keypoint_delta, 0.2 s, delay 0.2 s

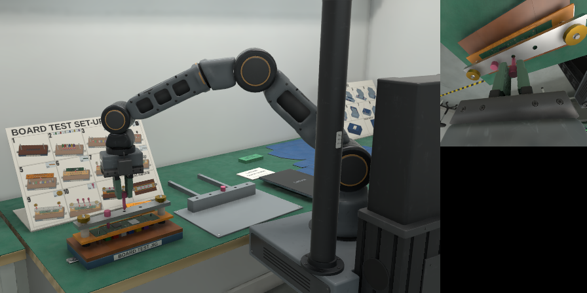R -242 380 1039, 0 100 0, 92 0 40, 14. Base. Camera 1322, 0 25 97, 100 1 0

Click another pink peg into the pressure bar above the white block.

R500509500507499504492499497 B500500500
